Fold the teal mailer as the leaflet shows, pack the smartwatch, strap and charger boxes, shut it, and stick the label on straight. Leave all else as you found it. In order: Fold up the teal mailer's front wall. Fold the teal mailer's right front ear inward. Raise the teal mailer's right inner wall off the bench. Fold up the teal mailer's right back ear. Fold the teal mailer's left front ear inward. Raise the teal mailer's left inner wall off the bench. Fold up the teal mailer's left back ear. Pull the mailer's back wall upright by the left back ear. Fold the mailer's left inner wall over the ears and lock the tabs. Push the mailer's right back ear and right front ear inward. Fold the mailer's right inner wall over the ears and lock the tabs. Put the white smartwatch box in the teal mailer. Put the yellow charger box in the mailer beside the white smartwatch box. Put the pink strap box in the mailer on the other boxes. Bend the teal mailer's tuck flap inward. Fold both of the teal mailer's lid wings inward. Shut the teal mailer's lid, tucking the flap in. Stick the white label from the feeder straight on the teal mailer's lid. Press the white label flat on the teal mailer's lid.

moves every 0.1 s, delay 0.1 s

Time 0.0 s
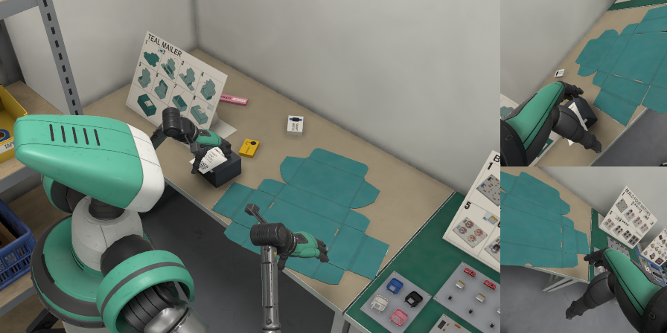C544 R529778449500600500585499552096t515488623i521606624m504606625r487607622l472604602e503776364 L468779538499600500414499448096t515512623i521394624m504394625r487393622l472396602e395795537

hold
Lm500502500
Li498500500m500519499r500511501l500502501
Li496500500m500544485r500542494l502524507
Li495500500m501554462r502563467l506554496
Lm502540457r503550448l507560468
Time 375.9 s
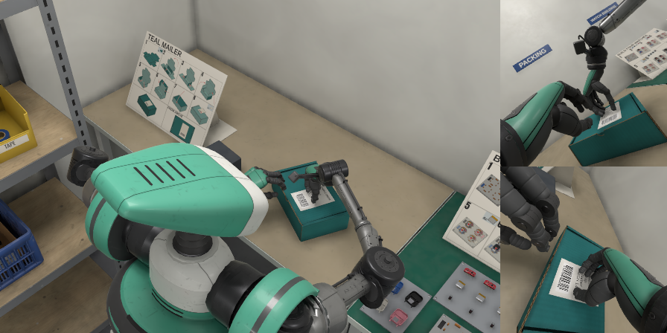C544 R545794524500600500484500599031t515524625i521569625m504570626r488569622l473572609e568746418 L518783514569564533442577472018t515469625i523437625m506437625r490460566l479461560e390748503

R481499493m500499499
R483502494
R488505496
R494507498
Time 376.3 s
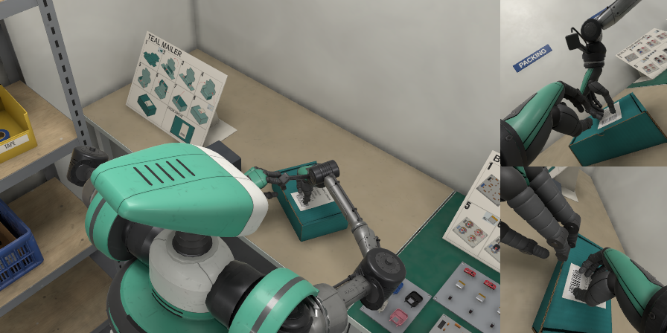C544 R538794522500600500484500599030t515524625i521569625m504569625r488569622l473572609e568747417 L518783514569564533442577472018t515469625i523437625m506437625r490460566l479461560e390748503

R498508499
R500506500
R500505500
Rt500501500
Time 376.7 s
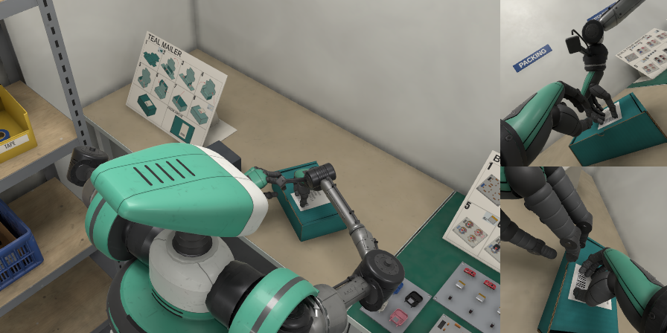C544 R537796522500600500484500599030t515524625i521569625m504569625r488569622l473572609e568748417 L518783514569564533442577472018t515469625i523437625m506437625r490460566l479461560e390748503

Rm500501501
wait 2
R500501500t500495500i500507501m500508501r500506500l500506500 L498498504t500505500i500495500m500495500
R500498499t500488499i500515500m500514501r500512500l500510500 L496496509t500511500i500489500m500489500
R501491499t500481500i500523500m500519501r500513500l500516500 L492493516t500515500i500485500m500485500
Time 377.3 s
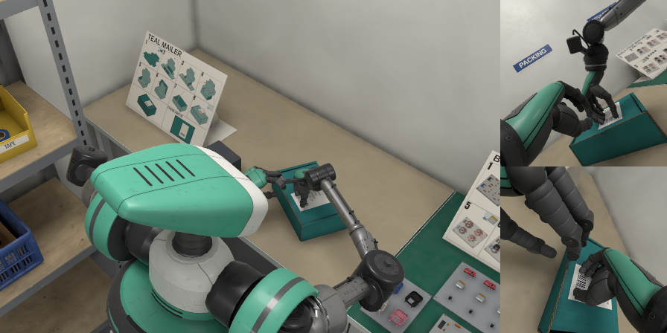C544 R537796521500600500484500599041t515519624i521575626m504575625r488575622l472578610e568748417 L517783515569564533442577472027t515474625i523432625m506432625r490460566l479461560e389747503

R501484497t500482500i500522499m500525499r500515500l500513499 L490491521t500517500i500483500m500483500
R501480490t500483500i500516499m500520499r500518500l500512497 L488489523t500518500i500483500m500483500
R501480481t500484499i500511500m500515499r500516500l500512495e513490487 L488489524t500518500i500483500m500483500
R503479475t500486498m500510500r500513500l500511495 L488489524t500517500i500483500m500483500
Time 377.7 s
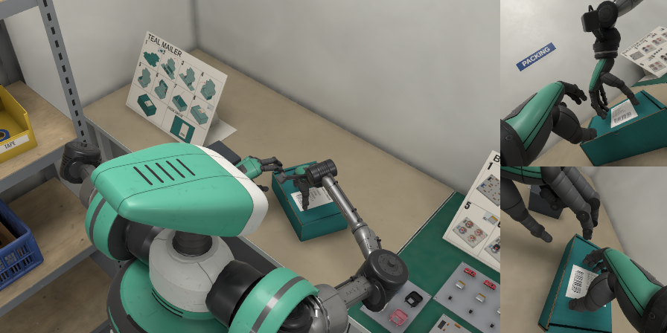C544 R537789518500600500484500599090t515496624i521600625m504601625r487597622l472595607e571745414 L513779524569564533442577472072t515496625i524409626m506410626r490460566l479461560e385742502

R503479472i500504500r500508500l500508496 L489490522t500516498i500487500m500484500
R503480471t500497499i500503499m500502500r500506500l499505497 L490492518
R503480470 L493494512i500496499
R503479470 L496497506
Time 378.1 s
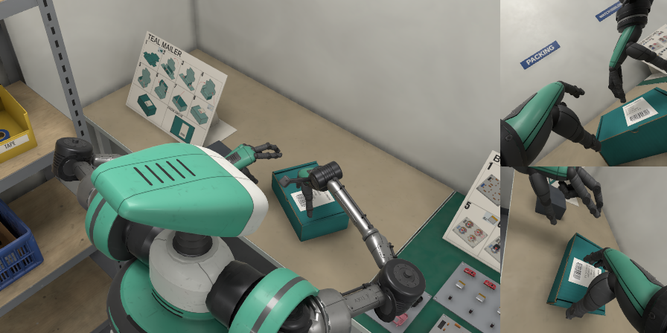C544 R539781506500600501484499599096t515488623i521604625m504606625r487606622l472602604e577742405 L509776531569564533442577472096t515512623i524397625m506394626r490460566l479461560e382738500

R503479470
R503479471 L500500500
R503480473
R502485478
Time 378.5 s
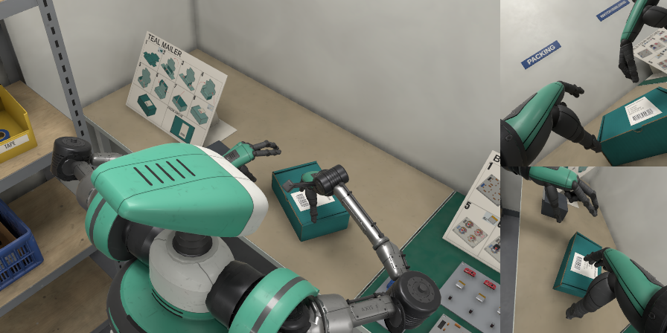C544 R540773495501600501483500599096t515488623i521605625m504606625r487607622l472601604e581740396 L509776532569564533442577472096t515512623i524394624m506394626r490460566l479461560e382737500

R501489485
R500495492
hold
hold
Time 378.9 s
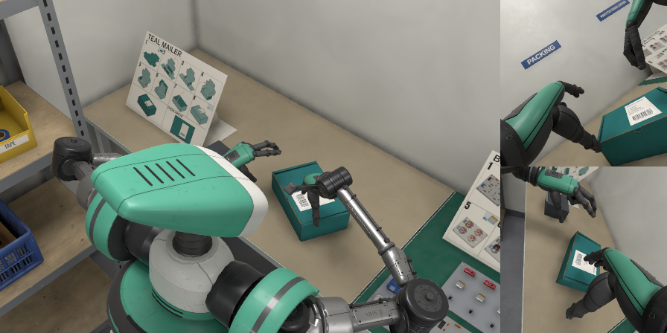C544 R540770491500600500483500599096t515488623i521605625m504606625r487607622l472601604e583739393 L509776532569564533442577472096t515512623i524394624m506394626r490460566l479461560e382737500

hold
hold
R500499500
hold
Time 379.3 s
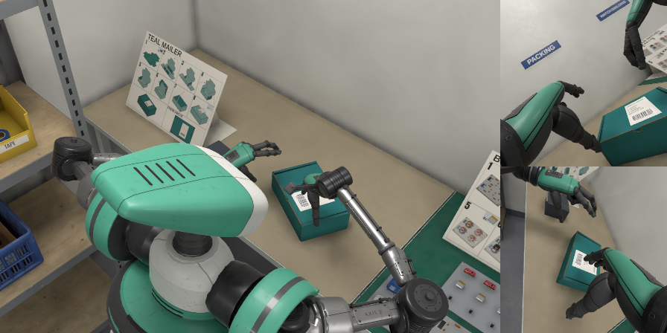C544 R540770491500600500483500599096t515488623i521605625m504606625r487607622l472601604e583738393 L509776532569564533442577472096t515512623i524394624m506394626r490460566l479461560e382737500

hold
hold
hold
hold
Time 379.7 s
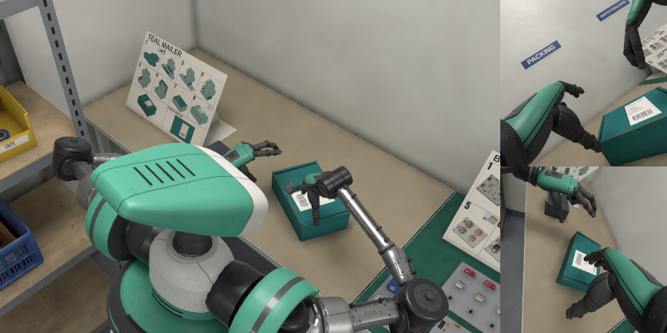C544 R540770491500600500483500599096t515488623i521605625m504606625r487607622l472601604e583738393 L509776532569564533442577472096t515512623i524394624m506394626r490460566l479461560e382737500

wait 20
Rl500502499
done
